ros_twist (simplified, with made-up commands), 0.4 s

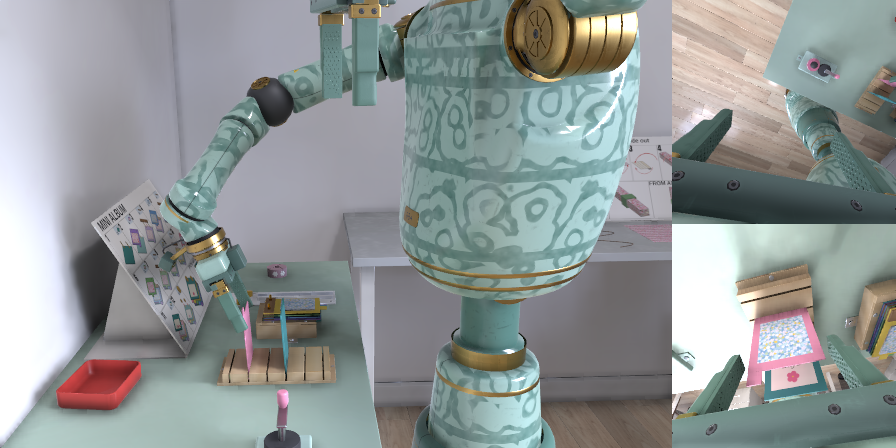R 405 -126 893, -38 8 -92, -20 -98 0, 92. L 333 318 1291, 0 0 -100, 0 -100 0, 110. Base. Camera 495 935 1321, -23 -94 -25, -97 24 -1

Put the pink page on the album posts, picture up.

right_twist: {linear: {x: -0.001, y: -0.001, z: -0.008}, angular: {x: 0.00, y: 0.00, z: -0.01}}
right_gripper: {position: 0.092}
left_twist: {linear: {x: 0.000, y: 0.000, z: 0.000}, angular: {x: 0.00, y: 0.00, z: 0.00}}
left_gripper: {position: 0.110}
cmd_vel: {linear: {x: 0.000, y: 0.000}, angular: {z: 0.000}}
